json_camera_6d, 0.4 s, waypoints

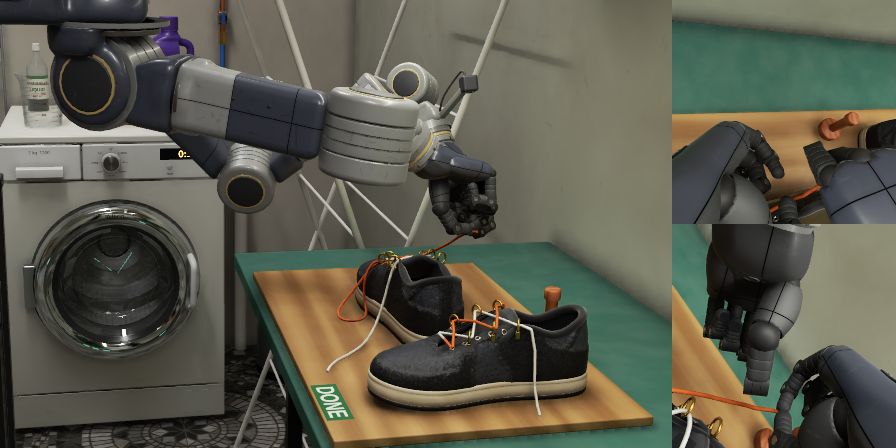R 189 15 1431, 27 96 10, 86 -29 41, 0, tips 18 39 107, 21 51 109, 7 45 63, -10 43 56, -22 42 51. L 173 10 1470, -19 79 -59, -79 -48 -38, 9, tips 17 -30 106, 18 -64 108, 6 -43 74, -10 -40 66, -21 -39 60. Base. Camera 526, 3 -97 -25
{"right": {"position": [0.189, 0.015, 1.431], "rotation": [-0.424, 0.030, 0.905, 0.863, -0.289, 0.414], "gripper": 0.000, "thumb": [0.018, 0.039, 0.107], "index": [0.021, 0.051, 0.109], "middle": [0.007, 0.045, 0.063], "ring": [-0.010, 0.043, 0.056], "little": [-0.022, 0.042, 0.051]}, "left": {"position": [0.173, 0.010, 1.470], "rotation": [0.577, -0.392, -0.717, -0.794, -0.477, -0.378], "gripper": 0.009, "thumb": [0.017, -0.030, 0.106], "index": [0.018, -0.064, 0.108], "middle": [0.006, -0.043, 0.074], "ring": [-0.010, -0.040, 0.066], "little": [-0.021, -0.039, 0.060]}, "base": [0.000, 0.000, 0.000]}

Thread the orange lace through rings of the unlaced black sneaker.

{"right": {"position": [0.191, 0.015, 1.430], "rotation": [-0.418, 0.039, 0.908, 0.857, -0.313, 0.408], "gripper": 0.000, "thumb": [0.018, 0.049, 0.102], "index": [0.021, 0.042, 0.103], "middle": [0.007, 0.046, 0.063], "ring": [-0.010, 0.043, 0.056], "little": [-0.022, 0.042, 0.052]}, "left": {"position": [0.174, 0.009, 1.469], "rotation": [0.575, -0.397, -0.715, -0.796, -0.475, -0.376], "gripper": 0.009, "thumb": [0.017, -0.029, 0.106], "index": [0.017, -0.065, 0.108], "middle": [0.006, -0.043, 0.075], "ring": [-0.010, -0.040, 0.066], "little": [-0.021, -0.039, 0.059]}, "base": [0.000, 0.000, 0.000]}
